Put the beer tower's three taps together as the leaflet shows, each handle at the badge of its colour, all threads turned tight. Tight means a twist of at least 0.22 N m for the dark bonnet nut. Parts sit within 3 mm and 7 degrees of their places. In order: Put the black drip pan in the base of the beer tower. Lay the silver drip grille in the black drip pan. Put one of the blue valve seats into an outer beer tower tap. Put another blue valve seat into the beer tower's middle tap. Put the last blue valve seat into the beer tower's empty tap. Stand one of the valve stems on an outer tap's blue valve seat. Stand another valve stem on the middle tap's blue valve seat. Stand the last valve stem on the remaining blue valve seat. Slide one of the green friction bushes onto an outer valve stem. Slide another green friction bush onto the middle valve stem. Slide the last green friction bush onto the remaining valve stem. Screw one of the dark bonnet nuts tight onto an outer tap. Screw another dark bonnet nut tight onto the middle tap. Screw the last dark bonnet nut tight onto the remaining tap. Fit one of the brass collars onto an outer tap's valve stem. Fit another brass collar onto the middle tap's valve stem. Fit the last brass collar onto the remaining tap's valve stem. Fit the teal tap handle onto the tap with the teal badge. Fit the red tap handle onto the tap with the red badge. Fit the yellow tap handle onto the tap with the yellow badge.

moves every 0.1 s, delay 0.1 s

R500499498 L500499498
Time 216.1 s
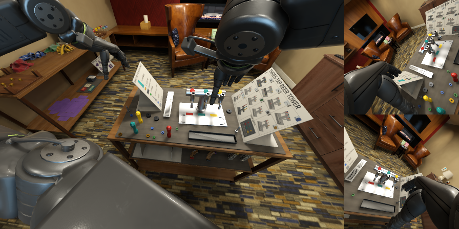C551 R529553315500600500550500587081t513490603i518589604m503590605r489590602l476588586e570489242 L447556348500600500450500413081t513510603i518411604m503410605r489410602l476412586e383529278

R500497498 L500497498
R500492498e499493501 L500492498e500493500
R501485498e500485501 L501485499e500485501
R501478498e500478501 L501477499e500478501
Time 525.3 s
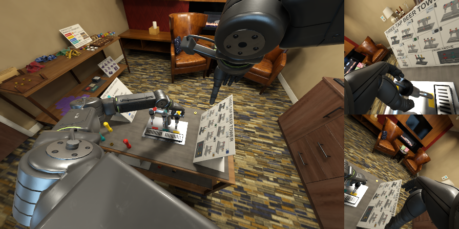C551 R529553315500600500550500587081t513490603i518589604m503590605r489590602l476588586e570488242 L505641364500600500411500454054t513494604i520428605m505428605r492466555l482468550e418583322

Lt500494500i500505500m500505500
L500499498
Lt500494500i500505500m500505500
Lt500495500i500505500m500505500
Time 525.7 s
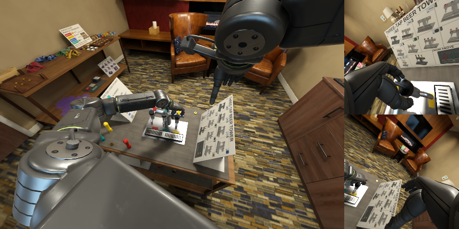C551 R529553315500600500550500587081t513490603i518589604m503590605r489590602l476588586e569488242 L505641364500600500411500454045t513489604i520432605m505432605r492466555l482468550e418583322

Lt500496500i500505500m500505500
Lt500496500i500505500m500505500
Lt500496500i500505500m500505500
Li500505500m500505500
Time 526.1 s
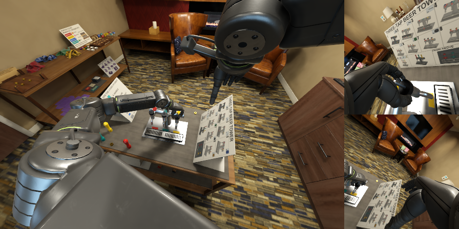C551 R529553315500600500550500587081t513490603i518589604m503590605r489590602l476588586e570488242 L505641364500600500411500454033t513484604i520438605m505438605r492466555l482468550e418583322

Lt500496500i500505500m500505500
Lt500499500i500501500m500501500
Lt501485497i499507498m500506498r500500499l500499499
Lt503473492i498513496m499512495r500500497l500500498
Lt504468488i498516495m499515494
Lt503478493i499512497m500510496l501500498
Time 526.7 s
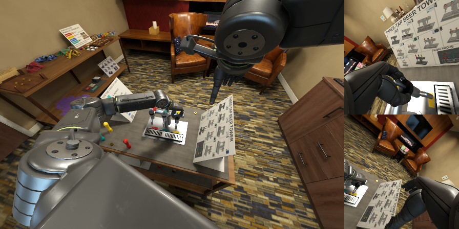C551 R529553315500600500550500587081t513490603i518589604m503590605r489590602l476588586e570488242 L505642364500600500411500455027t512481604i520441605m505442605r492466553l482467548e418583322

L501500498500504500500r500500498l501499498
L501500498499510500500r500500498
L501501498499514500500r500500498l500500498
L501500498499516500500t503476492i498513496m500511496r500500498l500500498
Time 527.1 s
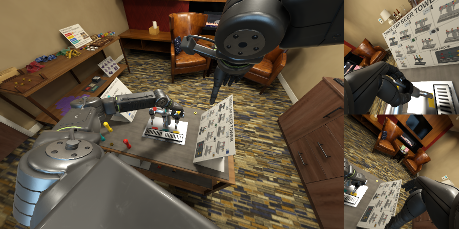C551 R529553315500600500550500587081t513490603i518589604m503590605r489590602l476588586e570488242 L505642364500600500407500463027t513481604i520441605m505442605r492466551l483467546e419583323

L501500498500516500500t503473490i498515495m499512495r500500498
L501500498500517500500t504470488i498516495m499514494r500499498l500499498
L501500498500517500500t504469488r500499498
L501500498500518500500m500513495
